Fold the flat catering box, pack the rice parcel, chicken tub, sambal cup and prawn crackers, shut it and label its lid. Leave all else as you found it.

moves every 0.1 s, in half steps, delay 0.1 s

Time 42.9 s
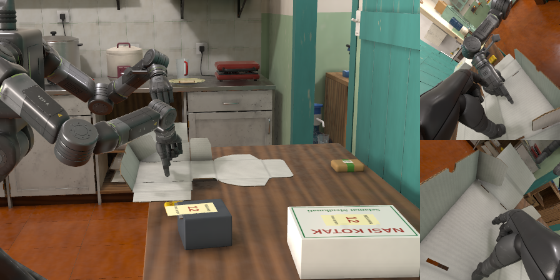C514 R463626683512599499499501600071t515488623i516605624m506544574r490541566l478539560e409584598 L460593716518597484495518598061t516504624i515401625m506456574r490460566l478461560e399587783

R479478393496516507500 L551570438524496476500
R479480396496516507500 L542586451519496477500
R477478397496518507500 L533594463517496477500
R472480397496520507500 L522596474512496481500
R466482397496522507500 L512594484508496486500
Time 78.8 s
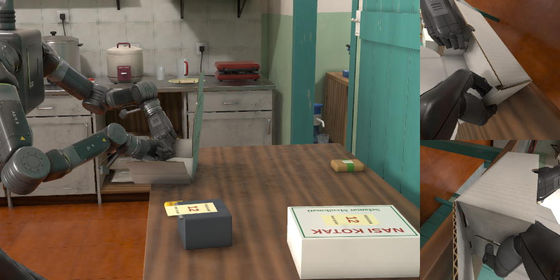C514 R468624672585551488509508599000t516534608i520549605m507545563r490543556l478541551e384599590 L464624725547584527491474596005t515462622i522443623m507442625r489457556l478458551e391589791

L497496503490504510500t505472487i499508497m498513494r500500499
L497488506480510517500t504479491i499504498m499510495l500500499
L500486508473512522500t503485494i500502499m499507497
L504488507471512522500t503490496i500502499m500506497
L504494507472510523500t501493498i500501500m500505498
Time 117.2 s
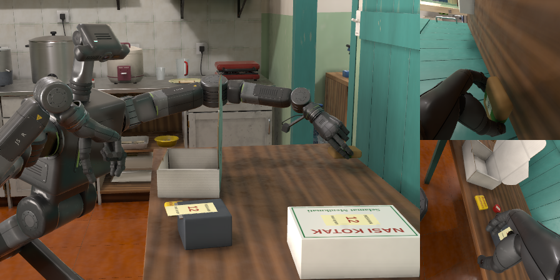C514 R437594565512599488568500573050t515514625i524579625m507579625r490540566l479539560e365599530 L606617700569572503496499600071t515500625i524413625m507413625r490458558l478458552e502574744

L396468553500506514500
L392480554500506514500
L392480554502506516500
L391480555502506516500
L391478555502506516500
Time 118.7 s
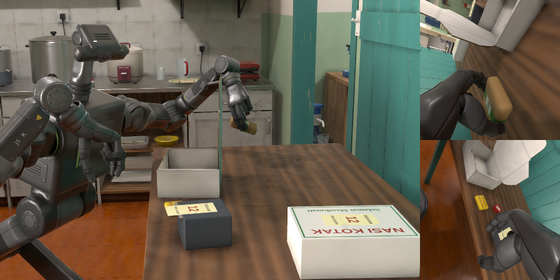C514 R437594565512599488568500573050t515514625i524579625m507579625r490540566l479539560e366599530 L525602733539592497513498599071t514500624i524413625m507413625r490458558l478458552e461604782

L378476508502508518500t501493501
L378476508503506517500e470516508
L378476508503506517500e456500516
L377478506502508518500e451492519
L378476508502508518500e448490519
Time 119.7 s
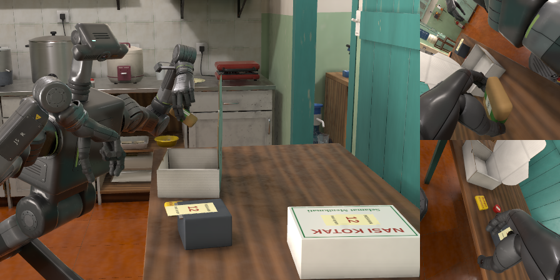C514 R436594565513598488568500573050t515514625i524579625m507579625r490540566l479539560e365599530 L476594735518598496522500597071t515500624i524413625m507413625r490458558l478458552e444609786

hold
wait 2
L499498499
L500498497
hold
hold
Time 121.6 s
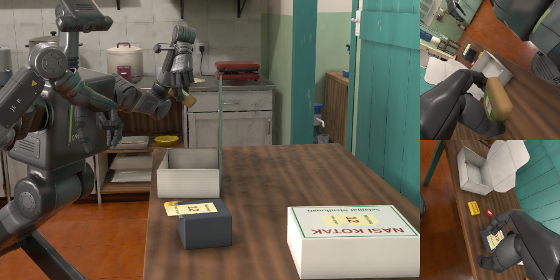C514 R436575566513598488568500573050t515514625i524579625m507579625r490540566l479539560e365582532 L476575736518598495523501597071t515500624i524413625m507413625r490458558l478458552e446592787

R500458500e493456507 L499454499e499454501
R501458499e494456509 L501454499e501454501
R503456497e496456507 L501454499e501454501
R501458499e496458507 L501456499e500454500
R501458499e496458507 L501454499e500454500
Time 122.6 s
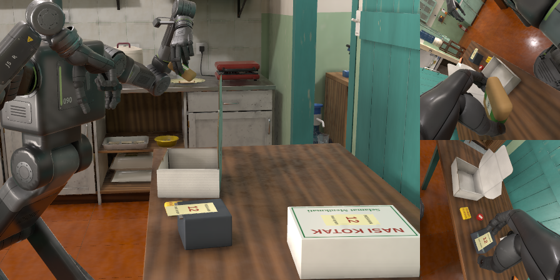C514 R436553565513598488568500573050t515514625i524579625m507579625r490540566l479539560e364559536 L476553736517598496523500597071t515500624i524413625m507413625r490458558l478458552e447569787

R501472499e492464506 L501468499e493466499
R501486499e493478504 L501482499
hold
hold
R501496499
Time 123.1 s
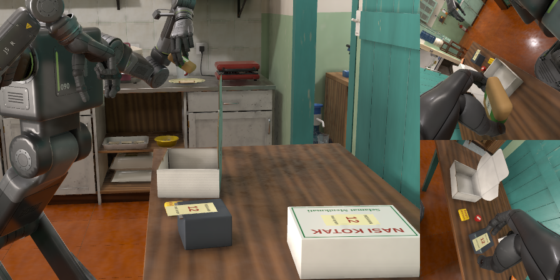C514 R436548565512599488568500573050t515514625i524579625m507579625r490540566l479539560e363552537 L476547736517598496523500597071t515500624i524413625m507413625r490458558l478458552e445563787

hold
hold
B500499501
B503494506
B508485515
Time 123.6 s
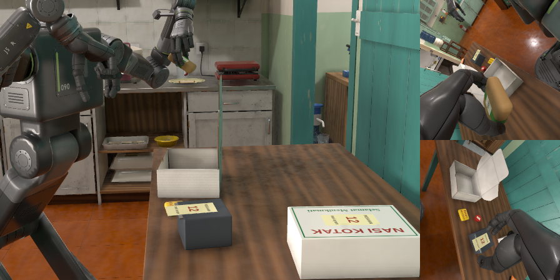C514 R436547565513598488568500573050t515514625i524579625m507579625r490540566l479539560e363552537 L476547736517598496523500597071t515500624i524413625m507413625r490458558l478458552e445563787

L501496493 B515474527
B521463537
B526455545
B530448552
B532444557
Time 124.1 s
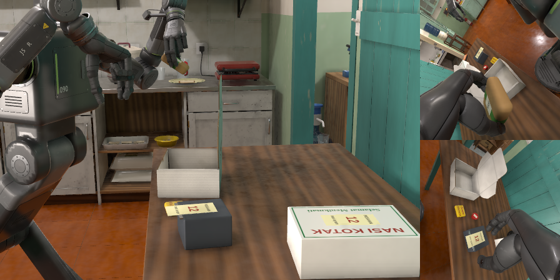C514 R447547555514598490560500580050t515514625i524579625m507579625r490540566l479539560e377552519 L469547728518598497512500599071t515500624i524413625m507413625r490458558l478458552e434562776

B533443558
B533444558
B532446555
L503498500 B529451550
B525458543
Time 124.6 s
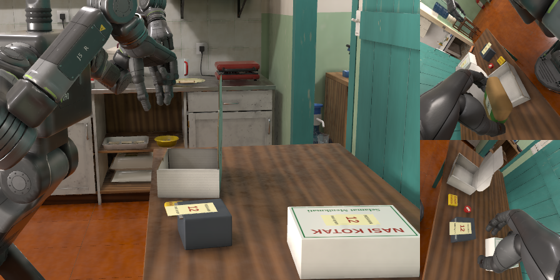C514 R473547536516598493542500591050t515514625i524579625m507579625r490540566l479539560e412552487 L458547710518598501491500600071t515500624i524413625m507413625r490458558l478458552e414563750

B519467534
B513477523
B507488512
hold
R497496506
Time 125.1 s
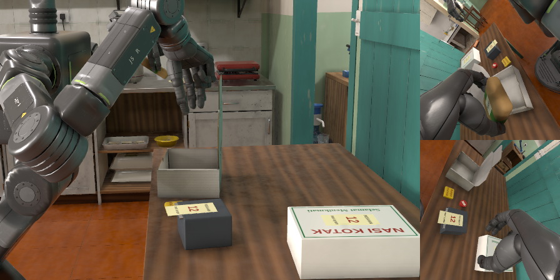C514 R489548528516599495532500595050t515514625i524579625m507579625r490540566l479539560e434552473 L455547699517598504481500598071t515500624i524413625m507413625r490458558l478458552e406563735

hold
hold
hold
hold
hold
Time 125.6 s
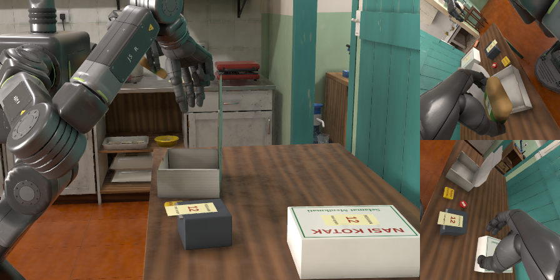C514 R488547529516598494532500595050t515514625i524579625m507579625r490540566l479539560e433552473 L455547701518598503481500598071t515500624i524413625m507413625r490458558l478458552e406563735

hold
R503502497500502500500m500501500 L504504499500500497500
R515516487500516500500t500494500i500506500m500506500 L521534484500504489500e476518493
R529532473501532501500t500488500i500512500m500512500 L541568467501510479500e452530487
R536540465503540500500t500486500i500514500m500513500 L550588460504512473500e449544478
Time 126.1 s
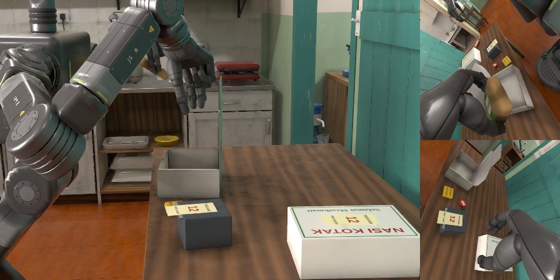C514 R490549527516599493538500593056t515512625i524582625m507582625r490540566l479539560e431553472 L458551699522598503482501598071t515500624i524413625m507413625r490458558l478458552e402566734

R539542463501542499500i500509500 L555592458504512470500e461558471
R539542465501542499500 L556594460502512469500e470564465
R541544467500542500500 L556596460501512470500e473564462
R541542467501542501500 L556594460501512470500e473562459
R540542464500542500500 L556594460502512469500e474560455
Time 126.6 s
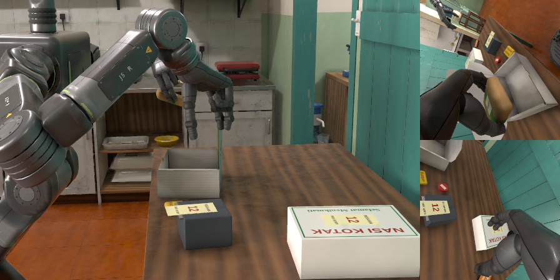C514 R498559520513599490565499576079t515499625i524594625m507593625r490540566l479539560e425554470 L470572690543590502492502600071t515500624i524413625m507413625r490458558l478458552e395577727

R540542464501542499500 L556594460502512469500e477558452
R539542465501542499500 L555594458502512469500e481556451
R538542467501542499500 L556594460502512469500
R541540467500542500500 L553590462501512470500
R541542467501542501500 L536560474500508480500
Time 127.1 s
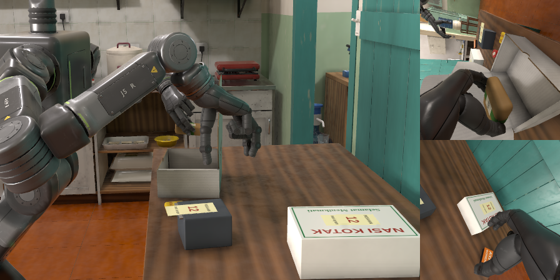C514 R508569511509599488588498548079t515499625i524594625m507593625r490540566l479539560e423557470 L484595680564577498502501600071t515500625i524413625m507413625r490458558l478458552e390590716

R541542467501542501500 L515524490t500492501i501503500
R539542465501542499500 L504502499
R538542467501540499500
R538542467500542500500
R541542467500542500500
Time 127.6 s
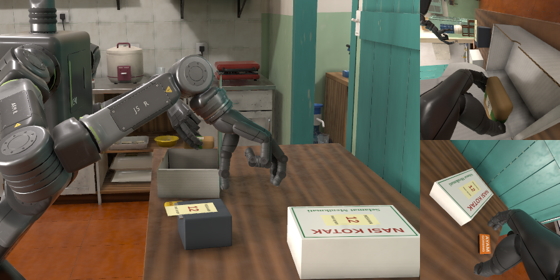C514 R517580502504599487599498514079t515499625i524594625m507593625r490540566l479539560e427562473 L489603676571571496506500600071t515499625i525413625m507413625r490458558l478458552e389595712

R541540467500542500500
R539542465500542500500
R539540465500542500500
R539542465500542500500
R539542465501542499500
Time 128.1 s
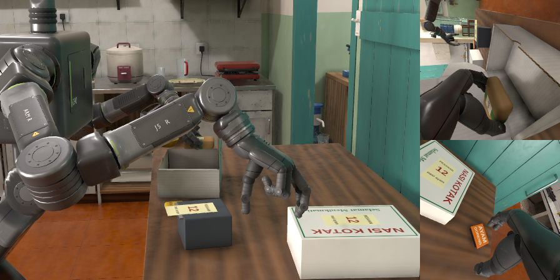C514 R528592493498599488597499474079t515499625i524594625m507593625r490540566l479539560e436568480 L489603676570571496506500600071t515499625i525413625m507413625r490458558l478458552e389595712

R538542467501540499500
R538542467500540500500
R539542465500542500500
R539542465500542500500
R539542465500542500500
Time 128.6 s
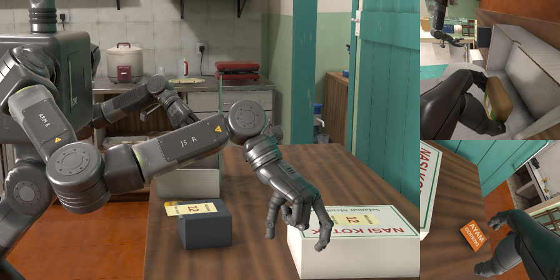C514 R536601486494599490584499445079t515499625i524594625m507593625r490540566l479539560e443572487 L489603676570571496506500600071t515499625i525413625m507413625r490458558l478458552e389595712

R536542465500542500500
R535538467501540499500
R524524478501526499500
hold
hold
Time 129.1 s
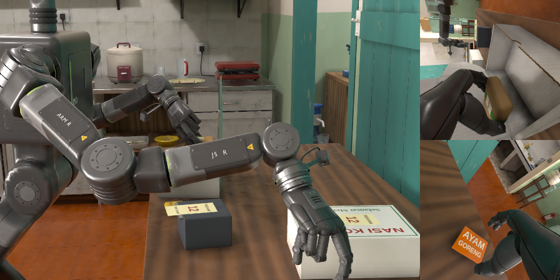C514 R545611478492599494561501421079t515499625i524594625m507593625r490540566l479539560e455572497 L489603676570571496506500600071t515499625i525413625m507413625r490458558l478458552e389594712

hold
hold
hold
hold
L501498501
hold
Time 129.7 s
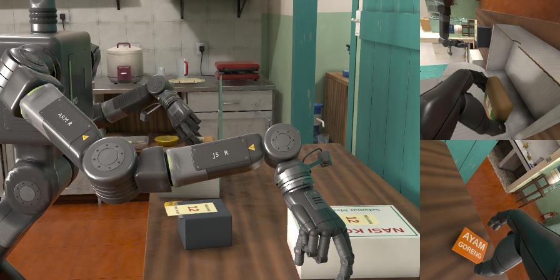C514 R545611478492599494561500421079t515499625i524594625m507593625r490540566l479539560e455572497 L489603676570571496506500600071t515499625i525413625m507413625r490458558l478458552e389595712

hold
hold
L503528500
L508560500i499504500m500503499
L510580498
L511578500
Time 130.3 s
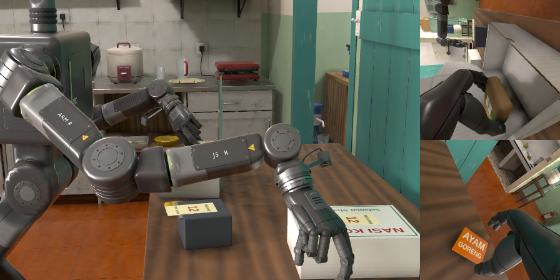C514 R545611478492599494561500421079t515499625i524594625m507593625r490540566l479539560e454572497 L490608677570571496506500600071t515499625i525413625m507413625r490458558l478458552e389596710

L508570500
L507564501
L503554500
L500542500
L499522499
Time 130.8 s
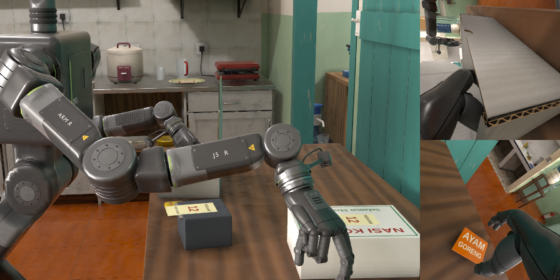C514 R545611478492599494561500421079t515499625i524594625m507593625r490540566l479539560e454572497 L493626677570571496506500600071t515499625i524413625m507413625r490458558l478458552e387600705

hold
hold
hold
R503530500500502500500 L500500500t500495500i500503500
R504558499 Lt500498500i500501500m500501500
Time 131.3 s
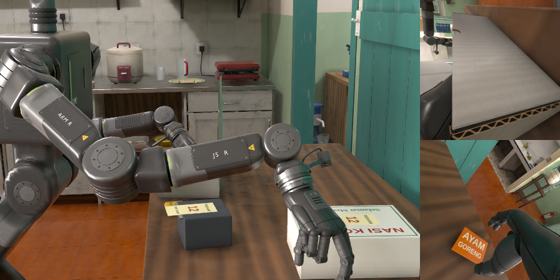C514 R545611478492600494561500421079t515499625i524594625m507593625r490540566l479539560e454572497 L492629676570571496506500600071t514499625i524413625m507413625r490458558l478458552e387600704

R503570500 L500498500t500501500i500499500m500499500
R503556500 Lt500501500i500498500m500498500
R501552501 Lt500502500i500497500m500498500
R500546500 L500494500t500502500i500497500m500497500
R499530499 L499482501t500506500i500493500m500493500r500500501l500501501
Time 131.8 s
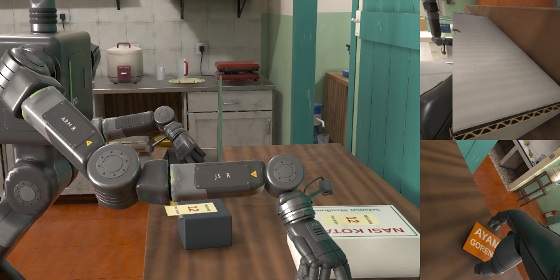C514 R546627478492599494561500421079t515499625i524594625m507593625r490540566l479539560e455576501 L492629676570571496506500600076t514502625i524411625m507411625r490458558l478458552e387600704

L496464501i500492500m500491500r500501504l500502504
L490434502l500501503e500490514
L489410500t500503499l500500503
L487398502m499499500r500500502l500500503
L489402500t501503499r500500502l500500502
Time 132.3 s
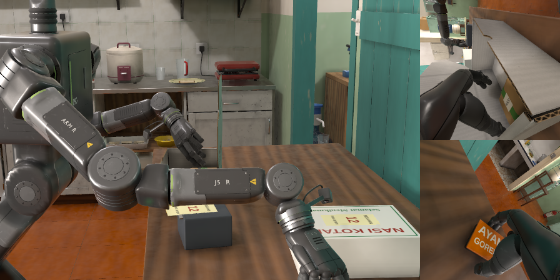C514 R546629478492599494561500421079t515499625i524594625m507593625r490540566l479539560e455577502 L491615676570571496506500600089t515506625i524402625m507402625r490459562l478460556e387598707

L492436500
L497472500t500499500r500500502l501500501
Lt500497500r500500502
Lt500496500
Lr500500502l500501501
Rt500505500i500494500m500495500 Lt500499500r500501501
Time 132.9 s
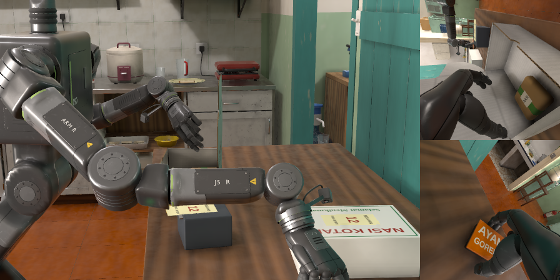C514 R546629478492599494561500421079t515499625i524594625m507593625r490540566l479539560e455577502 L490604677570571496506500600088t515505624i524402625m506402625r490459565l479460558e389595712

Rt500510500i500489500m500489500
Rt500511500i500488500m500488500
Rt500510500i500488500m500488500
Rt500510500i500495500m500495500
Rt500498500i500500499
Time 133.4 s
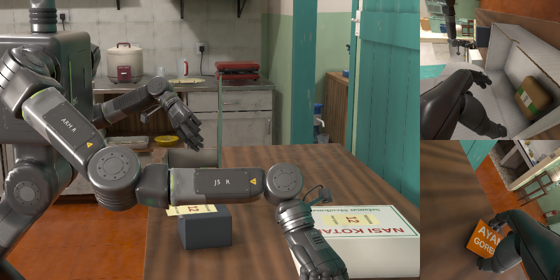C514 R546629478492599494561500421055t515510625i524580626m507580626r490540566l479539560e455577502 L490604677570571496506500600088t515505624i524402625m506402625r490460566l478461559e389595712

Rt500503500i500499500r500500499l500500499
Rt501506500i500496500m500497499r500500497l501500497
hold
Rt500507499i500496500m500496499r500500497l501501497
Rt500507499r500500497l501501497
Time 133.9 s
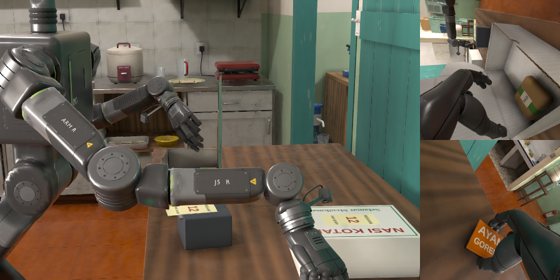C514 R546629478492599494561500421054t515511625i524580625m507580625r490540563l479539557e455577502 L490604677570571496506500600088t515505624i524402625m506402625r490460566l478461559e389595712

Ri499496499r500500497
Rr500500497l500500498
R500492500 L499496501501498501500
R499460501 L496488504500494514500
R496424504500496500500i500496500r500501498l500501499e493478473 L489478509499490527500
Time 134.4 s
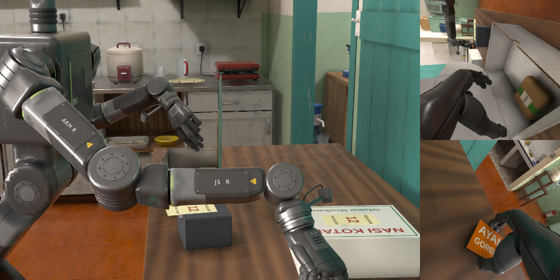C514 R545629478492599494561500421053t515511624i523579625m507580625r490540560l479540554e455577502 L489604677570572497505500600088t515505624i524402625m506402625r490460566l478461559e389594712

R485416516499482499500 L486472512498486534500
R471434527497468500500 L486472512498484534500
R461458535499460501500r499501499l500501499 L487470510496484535500
R461470535499458501500 L487470510496486535500
R461480535499456501500 L487472510496486535500
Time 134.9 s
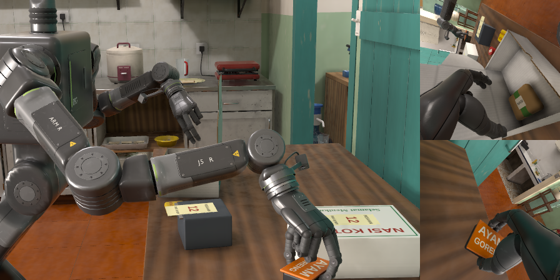C514 R540613483494599491576499435053t515511624i524579625m507580625r490541558l478541552e448575492 L485598680547588502492502600088t515505624i524402625m506402625r490460566l478461559e397587721

R462484536500456500500 L486474512498486537500
R462482536500458500500 L486474512498484537500
R461482535500458500500 L489474511498486534500
R462482533500458500500 L493482507499490521500
R462484533500458500500
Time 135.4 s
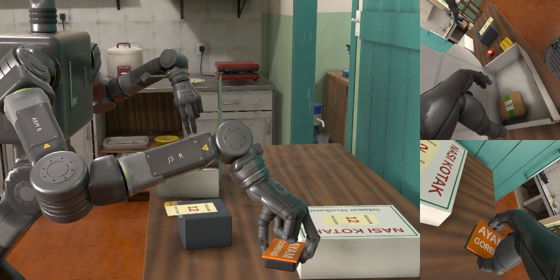C514 R531609492498599488594498467053t515511624i524579625m507580625r490542558l478541552e435575483 L481592682519598504480500598088t515505624i524402625m506402625r490460566l478461559e405576729

R464484535500458500500e461476468
R462482536499458499500
R461482535499458501500
R461482535499458501500
R462482533500458500500
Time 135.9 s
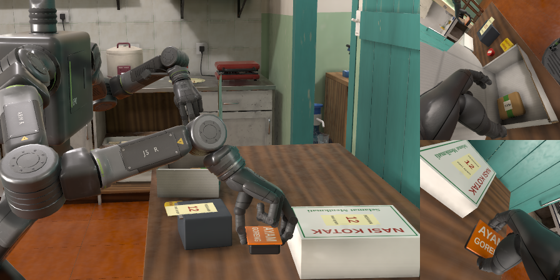C514 R521605500503599486600498503053t515511624i524579625m507580625r490542558l478541552e425569476 L481592683517598504479500598088t515505624i524402625m506402625r490460566l478461559e406574730

R464484535500460500500
R464482535500458500500
R464482535499458501500
R464482532500458500500
R462484533500458500500
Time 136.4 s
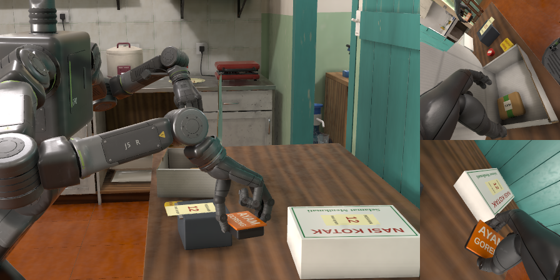C514 R512601509508599487593498538053t515511624i524579625m507580625r490542558l478541552e418563471 L481592683517598504479500598088t515505624i524402625m506402625r490460566l478461559e406574730

R462484533500458500500
R464484535497460500500
R465484533497460500500
R464484535499458501500
R462482533499458501500
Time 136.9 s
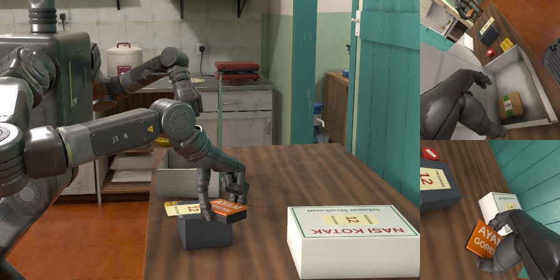C514 R503597517513599488574499567053t515511624i524579625m507580625r490542558l478541552e414558468 L481592683517598504479500598088t515505624i524402625m506402625r490460566l478461559e406574730

R462482533500458500500
R465482533500458500500
R465484533499458501500
R464482535499458501500
R467484532499460501500
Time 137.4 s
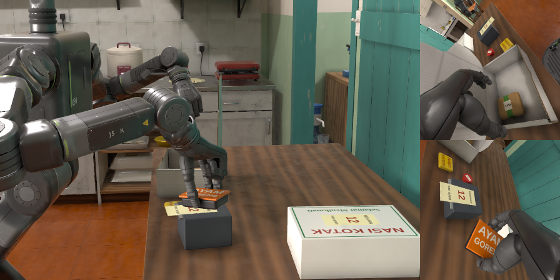C514 R494593526516598492545500589053t515511624i524579625m507580625r490542558l478541552e412556467 L481592683517598504479500598088t515505624i524402625m506402625r490460566l478461559e406574730

R478490520500474500500
hold
hold
hold
hold
hold
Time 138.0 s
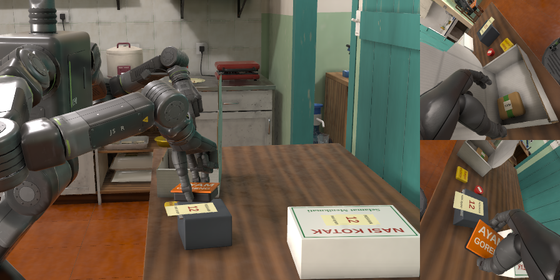C514 R490592529517598495531500595053t515511624i524579625m507580625r490542558l478541552e413556468 L481592683517598504479500598088t515505624i524402625m506402625r490460566l478461559e406574730

L501500499
L501502499
hold
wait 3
B497505498
B492513494
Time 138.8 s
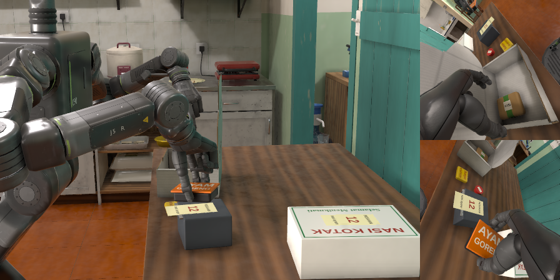C514 R490592529517598495531500595053t515511624i524579625m507580625r490542558l478541552e413556468 L481592682517598504479500598088t515505624i524402625m506402625r490460566l478461559e406575730

R499496504 B486523490
B481533487
B476542484
B473548480
B470553478
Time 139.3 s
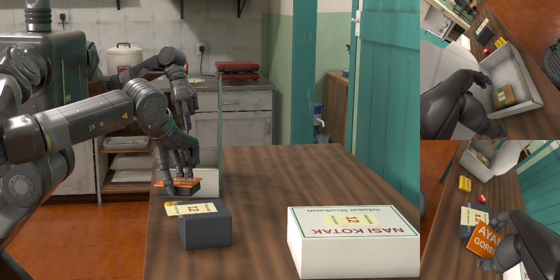C514 R477592544516598494536500593053t515511624i524579625m507580625r490542558l478541552e397556486 L476592697517598503484500599088t515505624i524402625m506402625r490460566l478461559e403575748

B468557476
L501498499 B466560475
B466560475
B466559476
B467558476
